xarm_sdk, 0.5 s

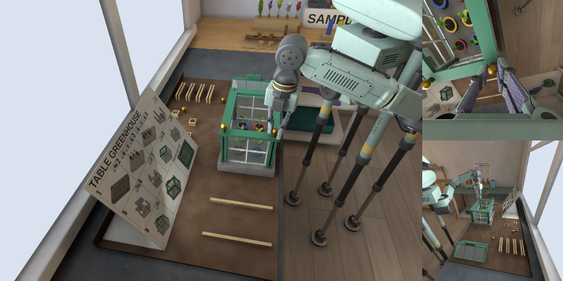R 570 142 217, 1 0 -100, -70 71 -1, 19. Base. Camera 939 649 750, -22 -69 -69, -95 33 -2
arm.set_servo_cartesian([570.3, 141.6, 217.3, -179.5, 0.1, -135.5])
arm.set_gripper_position(131)
base.move(0.0, 0.0, 0.0)

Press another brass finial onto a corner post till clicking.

arm.set_servo_cartesian([570.4, 141.8, 213.9, -180.2, 0.0, -135.5])
arm.set_gripper_position(253)
